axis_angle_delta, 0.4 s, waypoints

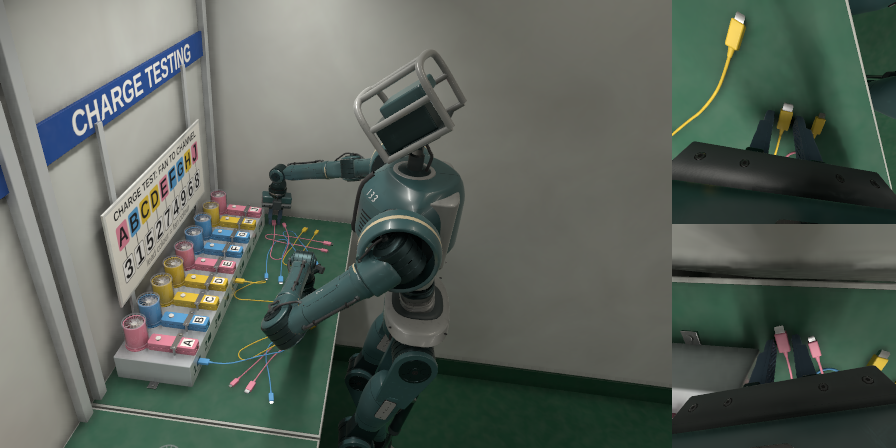R 494 -535 15, 8 2 -100, -96 -26 -9, 23. L 292 -24 12, 0 0 -100, -75 66 0, 27. Base. Camera 116 1105 1068, 7 -84 -53, -99 -12 6

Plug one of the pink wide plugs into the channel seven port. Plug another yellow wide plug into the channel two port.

right position: 0.0 0.0 0.0; rotation: 0.58 0.82 0.00 0.2; gripper: 0.0
left position: 0.0 0.1 -0.2; rotation: -0.72 -0.56 0.42 0.2; gripper: 0.0
base: 0.0 0.0 0.0
